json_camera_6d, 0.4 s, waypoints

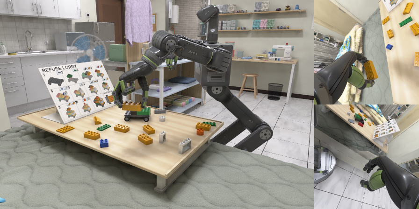R 123 -287 1787, 0 96 30, -64 23 -73, 31, tips 15 24 125, 23 70 126, 6 70 125, -10 40 67, -22 39 60. L -81 -1 738, -1 100 3, 99 2 -11, 58, tips 14 -11 124, 23 -83 125, 7 -84 125, -10 -43 56, -22 -42 51. Base. Camera 529, 0 -96 -29
{"right": {"position": [0.123, -0.287, 1.787], "rotation": [0.769, 0.190, -0.611, -0.640, 0.227, -0.735], "gripper": 0.031, "thumb": [0.015, 0.024, 0.125], "index": [0.023, 0.070, 0.126], "middle": [0.006, 0.070, 0.125], "ring": [-0.010, 0.040, 0.067], "little": [-0.022, 0.039, 0.060]}, "left": {"position": [-0.081, -0.001, 0.738], "rotation": [0.111, -0.029, 0.993, 0.994, 0.016, -0.110], "gripper": 0.058, "thumb": [0.014, -0.011, 0.124], "index": [0.023, -0.083, 0.125], "middle": [0.007, -0.084, 0.125], "ring": [-0.010, -0.043, 0.056], "little": [-0.022, -0.042, 0.051]}, "base": [0.000, 0.000, 0.000]}

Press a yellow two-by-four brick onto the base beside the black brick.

{"right": {"position": [0.123, -0.287, 1.787], "rotation": [0.769, 0.191, -0.610, -0.640, 0.226, -0.735], "gripper": 0.031, "thumb": [0.015, 0.023, 0.125], "index": [0.023, 0.069, 0.125], "middle": [0.006, 0.069, 0.126], "ring": [-0.010, 0.040, 0.067], "little": [-0.021, 0.039, 0.060]}, "left": {"position": [-0.105, -0.024, 0.867], "rotation": [0.519, 0.008, 0.855, 0.846, 0.139, -0.515], "gripper": 0.043, "thumb": [0.016, -0.044, 0.117], "index": [0.021, -0.066, 0.123], "middle": [0.007, -0.068, 0.121], "ring": [-0.010, -0.042, 0.056], "little": [-0.021, -0.041, 0.051]}, "base": [0.000, 0.000, 0.000]}
